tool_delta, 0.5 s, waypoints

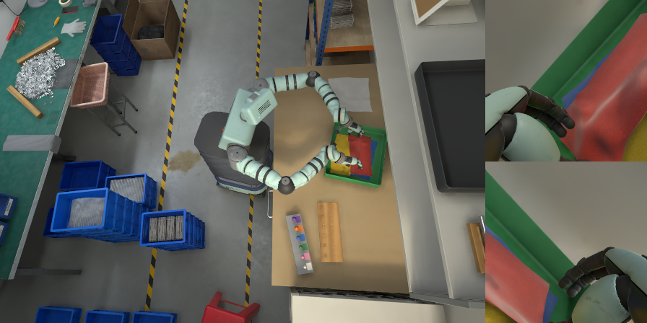R 413 1521 547, 33 94 -10, 90 -34 -26, 41, tips 12 13 105, 18 67 106, 3 67 105. L 444 1536 739, 8 100 -3, -96 9 28, 36, tips 12 -15 104, 18 -63 105, 4 -64 105. Base. Camera 1592, -12 92 37, 99 13 0

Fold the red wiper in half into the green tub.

R500500500500500500501t500500500i500500500m500500500 L469430516512501508501t500500500i500500500m500500500 B500500500
